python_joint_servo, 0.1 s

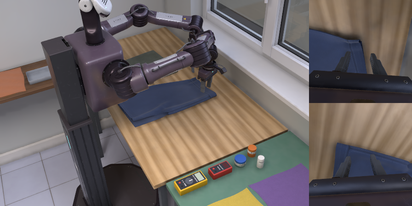R joints 105 17 -117 75 -70 24 37, 555 -93 96, -6 6 -100, -93 -36 3, 47. L joints 99 5 -115 49 -74 23 31, 625 78 93, 1 -4 -100, 96 -26 2, 48. Torso joints 651. Base. Camera -310 -1275 1136, 34 71 -61, 87 -48 -8
right.servo_j([1.829, 0.299, -2.047, 1.311, -1.220, 0.420, 0.648])
right.gripper.move(0.047)
left.servo_j([1.722, 0.087, -2.014, 0.863, -1.297, 0.407, 0.538])
left.gripper.move(0.048)
torso.move(0.651)
base.move(0.000, 0.000, 0.000)

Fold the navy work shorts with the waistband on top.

right.servo_j([1.800, 0.253, -2.039, 1.209, -1.230, 0.431, 0.714])
left.servo_j([1.729, 0.094, -2.035, 0.872, -1.283, 0.446, 0.620])
left.gripper.move(0.050)
